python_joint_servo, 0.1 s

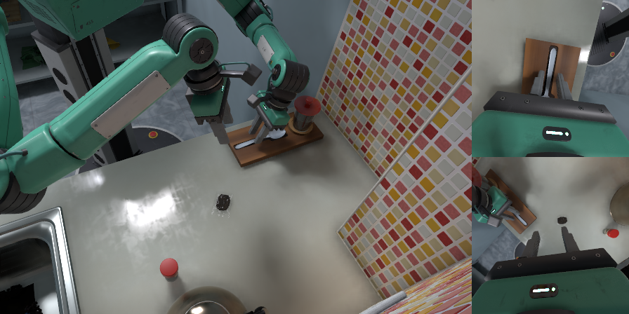R joints 62 34 -56 115 -118 100 -140, 572 -120 243, 28 14 -95, 44 -90 0, 46. L joints 42 19 -49 88 -118 98 -72, 564 57 44, -18 -28 -94, -85 52 1, 26. Torso joints 737. Base. Camera 809 -491 755, -28 51 -81, 83 56 7
right.servo_j([1.084, 0.599, -0.984, 1.999, -2.057, 1.752, -2.444])
right.gripper.move(0.046)
left.servo_j([0.735, 0.340, -0.860, 1.543, -2.056, 1.712, -1.249])
left.gripper.move(0.026)
torso.move(0.737)
base.move(0.000, 0.000, 0.000)

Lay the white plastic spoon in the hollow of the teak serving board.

right.servo_j([1.084, 0.599, -0.984, 2.000, -2.057, 1.752, -2.443])
left.servo_j([0.744, 0.345, -0.855, 1.623, -2.035, 1.757, -1.180])
left.gripper.move(0.060)
